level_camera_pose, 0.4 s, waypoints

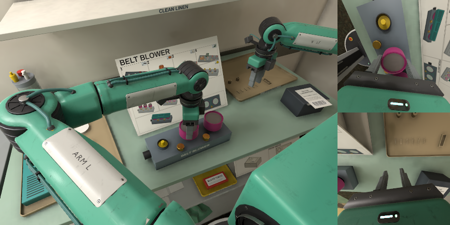R 336 489 662, 0 100 -1, 83 0 56, 34. L 49 517 448, 0 100 0, 3 0 100, 66. Base. Camera 610, -3 70 71, 100 4 0
R584622416500600499583500556034 L512629362500600500503500600066 B500500500

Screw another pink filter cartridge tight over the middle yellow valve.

L513629362500600500582500557062
